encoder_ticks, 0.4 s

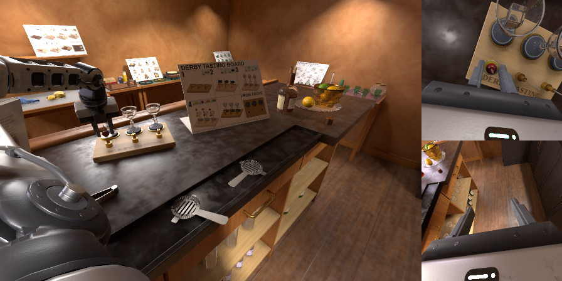R joints 112 64 -91 120 63 -64 -124, 530 -232 247, 84 12 -53, 14 -99 0, 76. L joints 39 116 -61 77 -81 64 49, 217 748 84, 6 33 -94, 98 -18 0, 31. Torso joints 484. Base. Head 48 30. Camera 101 67 383, 58 64 -50, 74 -67 0
3327,2779,1010,3408,2759,1319,632,76,2497,3367,1358,2925,1123,2776,2604,31,484,0,0,2048,2593,2389

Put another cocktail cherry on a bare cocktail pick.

3328,2779,1011,3408,2761,1318,631,76,2505,3374,1391,2917,1118,2817,2594,31,484,0,0,2048,2591,2389
